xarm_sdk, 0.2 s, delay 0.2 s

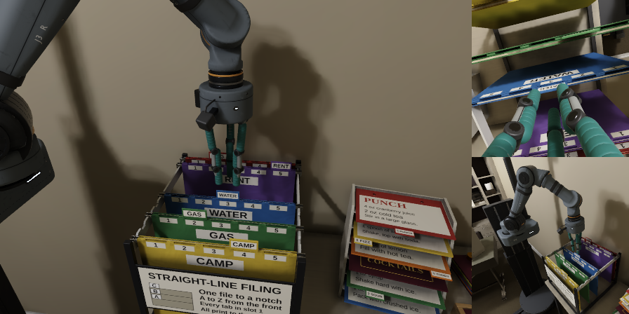R 505 232 320, 0 0 -100, -87 -49 1, 28. Camera 611 -329 674, -14 87 -47, 99 15 -2
arm.set_servo_cartesian([505.1, 231.8, 320.3, 179.7, -0.1, -60.8])
arm.set_gripper_position(183)

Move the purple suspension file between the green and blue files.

arm.set_servo_cartesian([506.9, 326.2, 317.3, 180.0, 0.1, -60.7])
